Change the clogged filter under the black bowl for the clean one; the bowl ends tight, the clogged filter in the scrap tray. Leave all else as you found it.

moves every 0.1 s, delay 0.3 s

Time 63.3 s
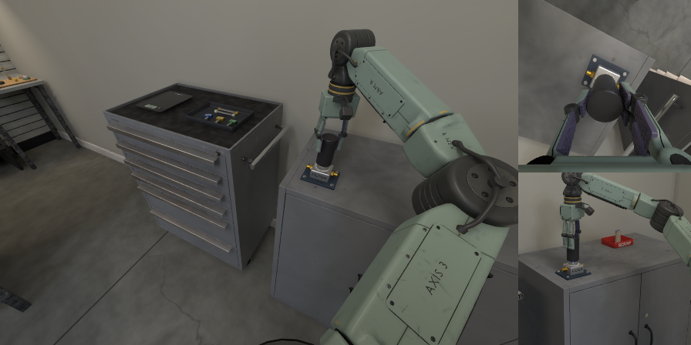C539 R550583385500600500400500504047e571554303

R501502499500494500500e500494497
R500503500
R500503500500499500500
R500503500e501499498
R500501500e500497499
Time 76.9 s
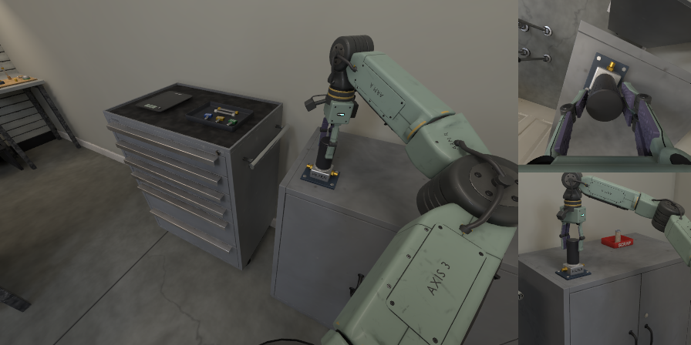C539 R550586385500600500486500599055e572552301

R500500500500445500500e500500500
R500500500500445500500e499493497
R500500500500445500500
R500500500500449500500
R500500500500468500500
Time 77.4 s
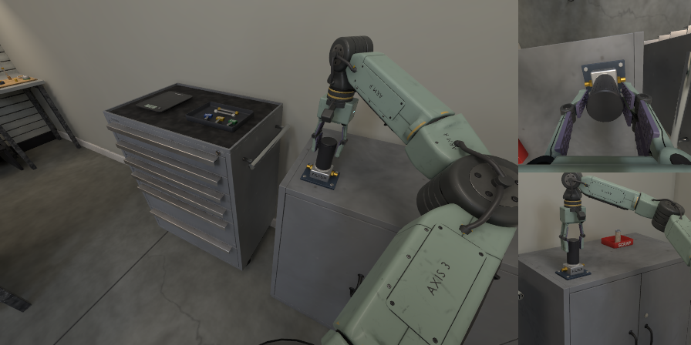C539 R550586385500600500408500539055e572552302

R500500500500488500500
hold
hold
R500500500500503500484
R500500500500508500500
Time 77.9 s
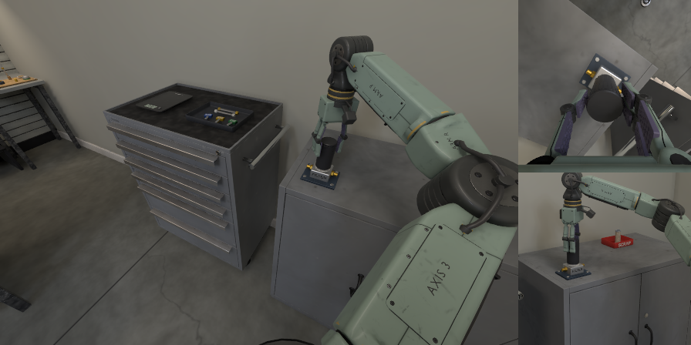C539 R550586385500600500401500490055e572553302

R500500500500526500500
R500500500500544500500
R500500501500553500500
R500500501500555500500
R500500501500556500500
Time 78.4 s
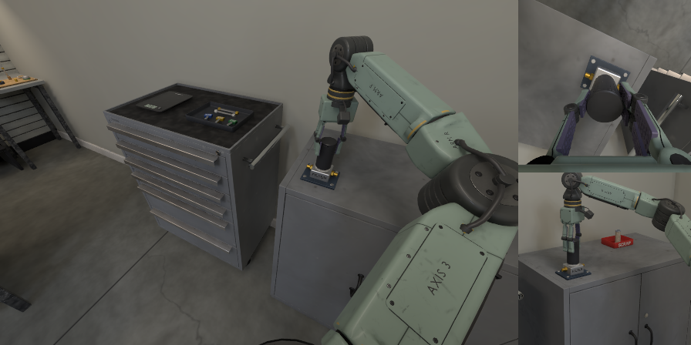C539 R550586385500600500404500527047e572552301

R501500500500555500500
R501500500500556499500
R501500500500555499500
R501500500500554500500e497488497
R501500500500555500500
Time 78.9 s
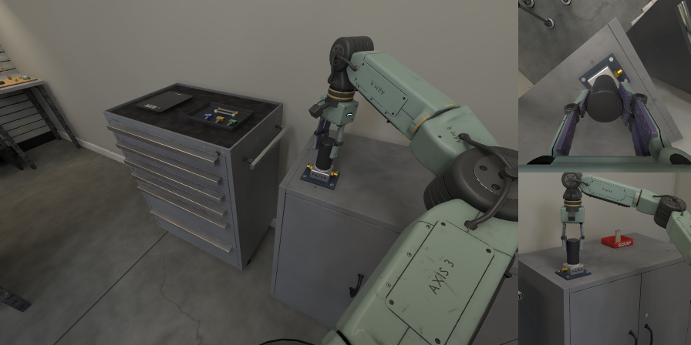C539 R550586385500600500475500597047e571548300

R501500500500555500500
R501500500499556500500
R501500500499556500500
R501500500499556500500e499499500
R501500499499554500500
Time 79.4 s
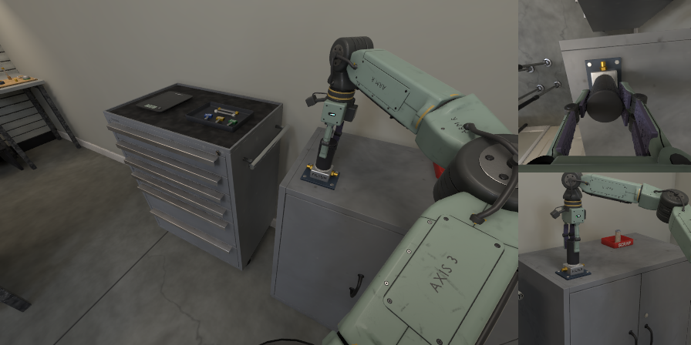C539 R550586385500600500570500572047e570543298

R501499499499556500500
R501499499500556500500e501502500
R500499499500555500500
R500499499500554500500e500499499
R500499499500556500500e501502501
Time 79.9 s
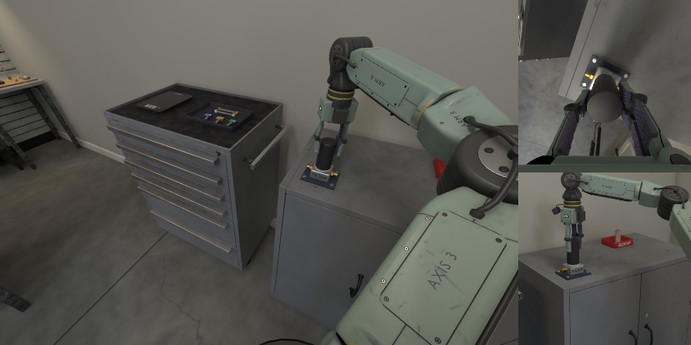C539 R550586385500600500597500475047e569542298

R500499499500555501500
R500499499500555501500e499497499
R500499499500555500500e500501501
R500499499500556500500
R500499500500556500500e500500500
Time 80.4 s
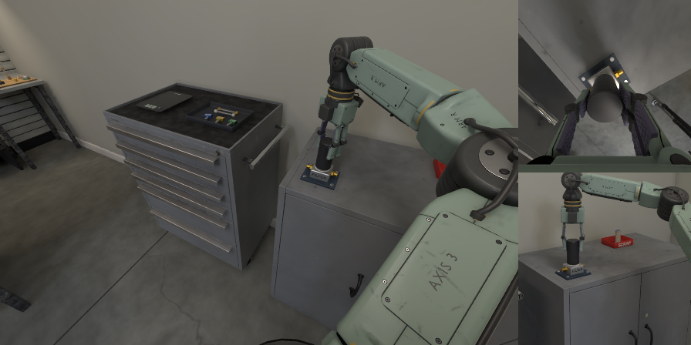C539 R550586385500600500530500405047e569541298

R500499500500555500500e501503501
R500499500500556500500
R500499500500551500500
R500499500500533500500
R500499500500511500500
